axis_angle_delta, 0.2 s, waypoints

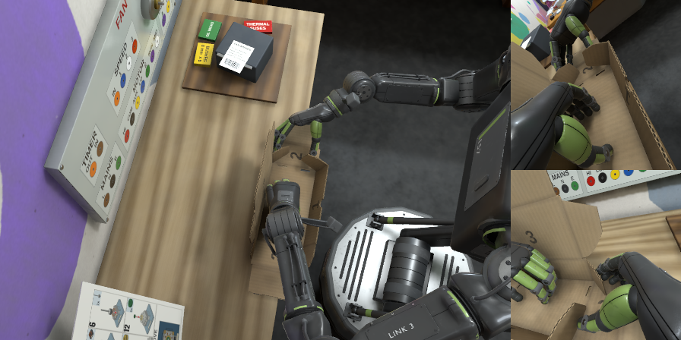R 442 -58 832, -1 80 -61, 99 8 8, 70, tips 15 9 127, 20 95 127, 4 95 125, -12 94 121, -28 95 107. L 419 83 817, 0 -1 -100, -25 97 -1, 54, tips 15 -13 124, 21 -81 125, 4 -82 125, -12 -82 122, -27 -84 109. Base. Camera 378 484 1973, 12 -38 -92, -95 -31 1

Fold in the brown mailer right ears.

right position: 0.0 0.3 0.1; rotation: 0.01 -0.26 0.97 0.2; gripper: 7.5; thumb: 0.0 -0.6 -0.1; index: 0.0 -0.1 0.0; middle: 0.0 0.0 0.0; ring: 0.0 -0.1 0.0; little: 0.0 0.0 0.0
left position: -0.3 0.4 -1.0; rotation: 0.25 0.97 0.05 0.4; gripper: 6.4; thumb: 0.1 0.8 0.0; index: 0.0 0.0 0.0; middle: -0.1 -0.4 0.1; ring: 0.0 0.0 0.0; little: 0.0 0.0 0.0
base: 0.0 0.0 0.0
